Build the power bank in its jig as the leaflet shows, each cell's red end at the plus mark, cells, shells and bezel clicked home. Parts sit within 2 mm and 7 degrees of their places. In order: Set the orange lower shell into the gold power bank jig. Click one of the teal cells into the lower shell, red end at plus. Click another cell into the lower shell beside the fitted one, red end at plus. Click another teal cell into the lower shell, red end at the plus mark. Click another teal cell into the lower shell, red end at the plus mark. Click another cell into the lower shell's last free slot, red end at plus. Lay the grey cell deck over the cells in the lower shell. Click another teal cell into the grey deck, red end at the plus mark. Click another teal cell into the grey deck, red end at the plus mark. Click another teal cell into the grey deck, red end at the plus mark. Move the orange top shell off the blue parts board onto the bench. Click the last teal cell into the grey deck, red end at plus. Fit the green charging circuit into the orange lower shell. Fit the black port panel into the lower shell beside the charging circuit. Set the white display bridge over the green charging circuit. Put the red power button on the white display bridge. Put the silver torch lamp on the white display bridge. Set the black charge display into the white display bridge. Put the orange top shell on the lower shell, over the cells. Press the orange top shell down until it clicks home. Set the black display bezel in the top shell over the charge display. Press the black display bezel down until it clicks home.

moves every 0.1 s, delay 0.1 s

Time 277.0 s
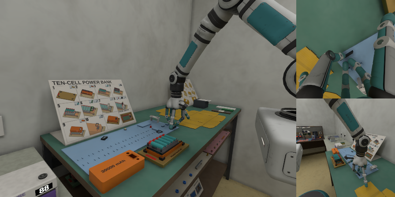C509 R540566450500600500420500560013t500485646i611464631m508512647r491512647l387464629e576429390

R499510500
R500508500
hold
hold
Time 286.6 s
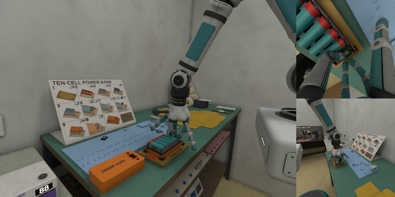C509 R533565403499599511567492574014t500485647i605466636m509512647r491512647l394465635e576416363

R501497500i504499497l495499496
R501492500i504499497
R502490500i504499497l499500499
R502490500i504498496
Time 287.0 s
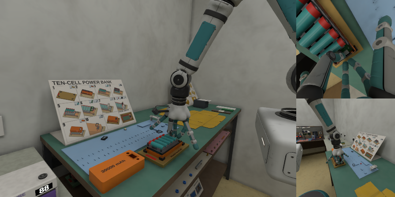C509 R533563403499599511567492574013t500486647i609465633m508512647r491512647l387464629e578415362

R501493500
Rl497499497
Rl498499498
hold
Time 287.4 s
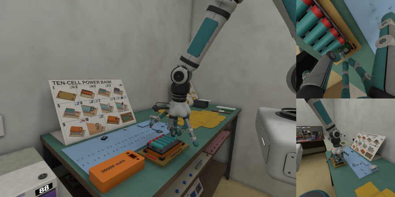C509 R533561403499599511567492574013t500486647i613463629m508512647r491512647l390464632e579414361

Rl497499497
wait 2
R501494501500501500500t500497500m502502500r499502500
R500489504499502500500t500493500m504505500r497505500l497499497
R498491513499505500500t500490500m506508500r495508500
R497496522498509499500t500489500m507509500r493509500
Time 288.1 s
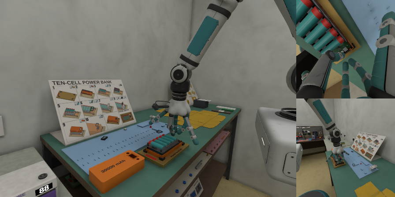C509 R532558405499599510570493572023t500479647i613463629m511516647r489516646l389464631e580414361

R495499529497513499500t500489500m507510500r493510500
R494499533497515499500t500489500m507510500r493510500
R494500535497516500500t500489500m507510500r493510500
R494500536497516500500t500489500m507510500r493510500
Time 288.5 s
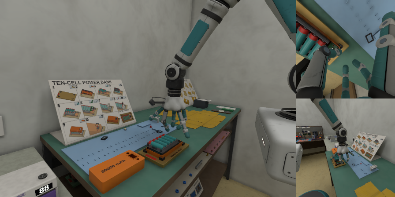C509 R529558419502600505583495556051t500466647i613463629m519527647r481527646l389464631e576418369

R494499536496516500500t500489500m507510500r493510500
R493499535496516500500
R493499535497516500500
R494499535497516501500
